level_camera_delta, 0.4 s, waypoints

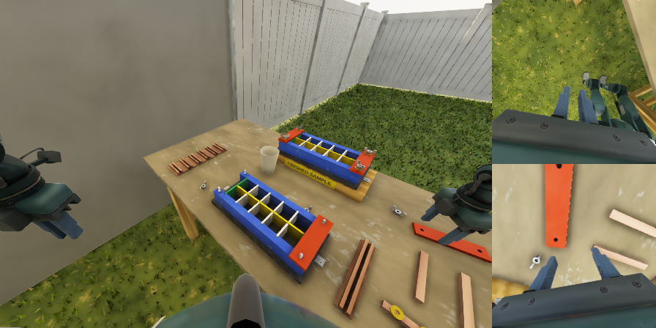R 573 459 270, -1 100 0, -18 0 -98, 66. L -369 320 182, 0 100 0, 100 0 -1, 17. Base. Head 0 38. Camera 535, 0 62 79, 100 0 0

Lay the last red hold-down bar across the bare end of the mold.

R579530510500538500500 B500500500
